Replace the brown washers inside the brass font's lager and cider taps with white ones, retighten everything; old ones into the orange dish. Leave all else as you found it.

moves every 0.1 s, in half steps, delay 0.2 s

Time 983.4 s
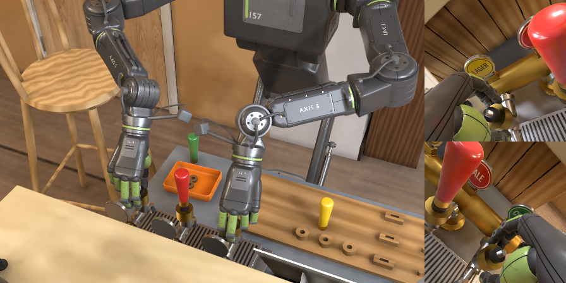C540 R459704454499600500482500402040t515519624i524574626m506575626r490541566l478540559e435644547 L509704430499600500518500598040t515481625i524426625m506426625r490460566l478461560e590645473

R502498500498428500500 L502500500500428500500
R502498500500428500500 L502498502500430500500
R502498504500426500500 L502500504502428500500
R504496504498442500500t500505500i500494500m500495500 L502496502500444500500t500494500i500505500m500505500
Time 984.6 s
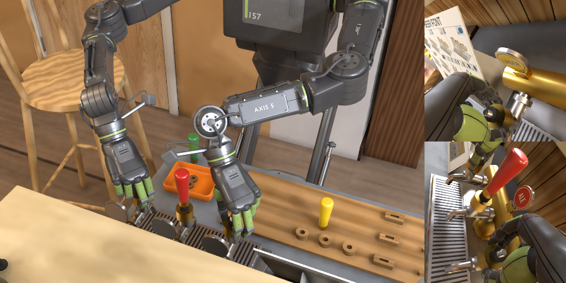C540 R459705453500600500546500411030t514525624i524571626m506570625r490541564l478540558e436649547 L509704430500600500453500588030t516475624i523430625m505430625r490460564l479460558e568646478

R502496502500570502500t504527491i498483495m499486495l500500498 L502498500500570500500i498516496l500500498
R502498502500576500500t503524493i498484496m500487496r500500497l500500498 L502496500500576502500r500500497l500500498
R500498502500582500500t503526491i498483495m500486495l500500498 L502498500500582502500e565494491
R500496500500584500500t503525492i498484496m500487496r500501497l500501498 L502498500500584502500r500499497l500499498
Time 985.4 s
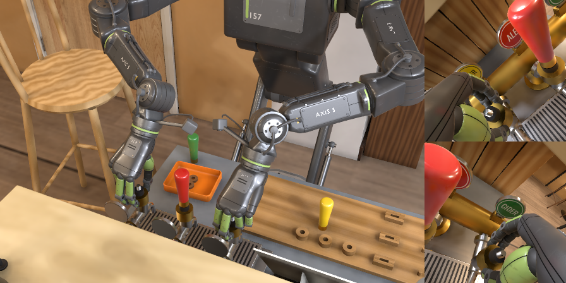C540 R460704453500600500438501421030t515525624i524570625m506569625r491541558l479541552e439643543 L509704430500600500562499579029t517474624i523430625m505430625r490459558l478459553e596644473

R500498502500568500500t504526491i498486496r500501499 L500496502500568502500
R500496502500568500500t503521494i499489497m500491497r500501499 L498496502500570502500
R500496502500572500500t504522493i499488497e572504456 L498496502498572500500
R500496502500562500500t504527491i498486496m499488495 L498496502498562502500
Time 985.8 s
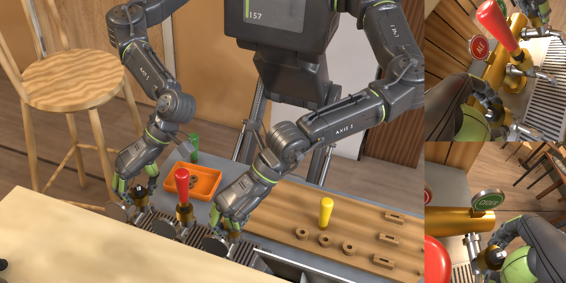C540 R460705453500600500406500465030t514524624i524569625m506569625r490542556l478542551e450645534 L510704430500600501594500535029t516474624i523430625m505430625r490458556l478458551e599646473

R500496502500532502500t505530490i498485496m499487495 L498496502500534502500t499470489m501514495r500499500
Rt503519495i499491498m500492497 Lt499481495i499509498m501508498
Rt501503500i500498500m501499500 Lt500497500i500502500m500502500r499500500
R500496502498488500500t500498500i500502500m501502500 L498496502498488500500t500502500i500498500m499499500r500501500e504490498
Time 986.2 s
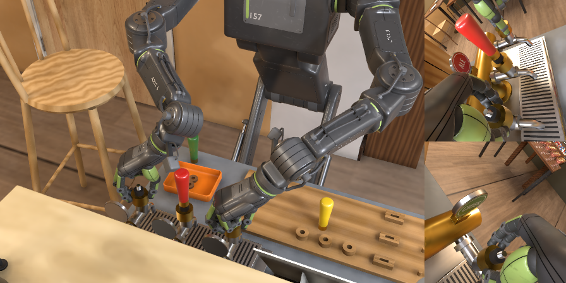C540 R460705453500600501400500500029t514525624i524569625m506569625r490543556l478542551e462646527 L510704430500600501600500501029t516475624i524431625m506431625r490458556l478458551e592650474

R500496502500460500500t500496500i500504500m500504500 L498496502498460498500t500503500i500496500m499496500
R500498504500436500500t500496500i500504500m500504500 L500498502500438498500t500503500i500495500m499495500
R498500504500430498500 L500498506500432500500m500497500
R498498504500432498500r500499502l500499502e444490539 L500498506500432500500i500499500m500500499
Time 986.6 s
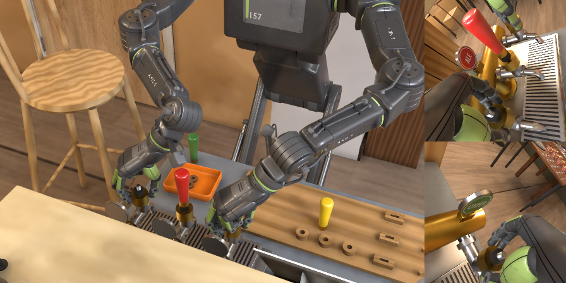C540 R460704453499600500402499480036t514521624i525573626m507572625r490543556l478542551e458645529 L509704430500600500598500520036t516479625i524428626m505428625r490458556l478458551e595648473

R500498504500432500500i499500500r500499503l500499503 L500498504500430500500t500502500m501501500r500500503l501502502e498504500
R500498504500426500500t501500500r500500505l501498506 L500498504500424500500t500501499m501500500r500501504l500501503
R500500502500420498500r500500505l500499504 L500498502500418500500t499500500r500501507l501502506
R500498502500418498500r500499503l500500502e458494544 L498494500500416500500m501499500
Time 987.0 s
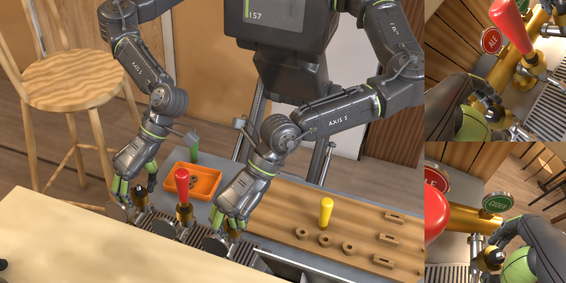C540 R460705453499600501426500433040t514519624i524574626m507574625r490542558l478541553e445643537 L509704430500600500574500567040t516481625i524426626m505427625r490459558l478459552e599644473

R500498504500418498500r500500502l500500502 L500498500500418500500r500500504l500500503
R500496504500418498500r500500502e477494527 L500498502500418500500l500500502
R500496502498422498500r500500502 L500496502500420500500r500500502l500500502
R500496500498428500500r500500502l501500501 L502498502500426498500
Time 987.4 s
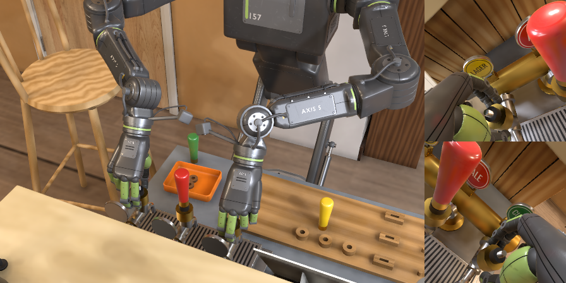C540 R460705454500600501479501402040t515519624i524574626m507574625r490541563l478540557e435643547 L509704430499600500522500598040t515481625i524426626m506426625r490460564l478460558e591646473

R500500502500432500500 L502500502500430498500
R502498502500432500500r500499501 L502498500500432500500e423502518
R502498502498430500500r500499501l500499501 L502498502500432500500
R504498504498434500500t500505500i500494500m500495500r500499501 L502496502500438500500t500494500i500506500m500504501
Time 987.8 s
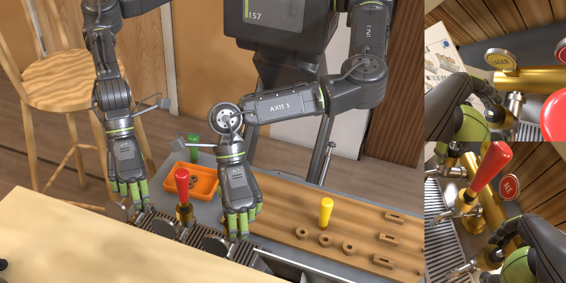C540 R459704453500600501532501405040t515519624i524574626m507574625r490541565l479540559e433644549 L509704430500600500467500594040t515481625i524426626m506426625r490460566l478461559e577647475

R504498504500460500500 L502498502500464498500
R504498502t500505500i500499500m500494500 L504498502500488498500t500494500i500506500m500505500
Rt500504500m500500499 L504498502t500493498i499504499m500504498
Rt500507499i499494499m500496499 Lt502481495i499509498m500509497r500500498l501500498
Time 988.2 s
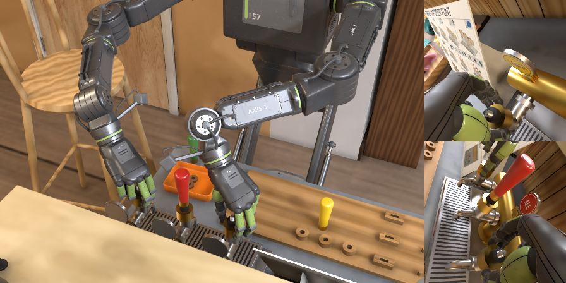C540 R459704453501600500564500424033t515523624i524571626m507571626r490540566l478539559e438649545 L509704430500600500435500576034t515477625i524429626m506428626r490460566l478461559e564648480

Rt501517495i499488497m499490496r500500497l501501498 Lt503470490i498514496m499513495r500500497
Rt502521494i499486497m499487496 Lt503468489i498516496m499514495l501500497
Rt502523492i498485496m500486495r500500497l501500497 Li498517495m499515494r500500497
Rt503526491i498485496m500486495r500500497l500500498 L504496502r500500497l500500498
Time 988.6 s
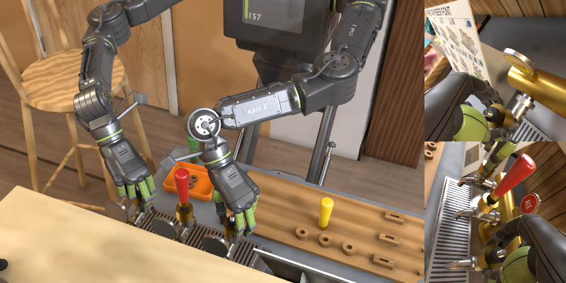C540 R459705453500600500564500424030t515525624i524570626m506570625r490540564l479540558e438649545 L509704430500600500435500576030t515475624i524430626m506430625r490460563l479461558e563648480

R502496504500518500500t503529489i498483495m500485494r500500497l500500498 L504496502500518502500r500500497l500500498
R502496504500546500500t503528490r500500497l500500498e479476521 L504496502500546502500r500500497l500500498
R502496502500564502500r500500497l501501498 L504496502500564500500t502472490i497514496m501513495l500499498
R502496502500568502500l500501498 L504496502500568500500t502469489i497515496m501515495r500499497l500499498e563490479
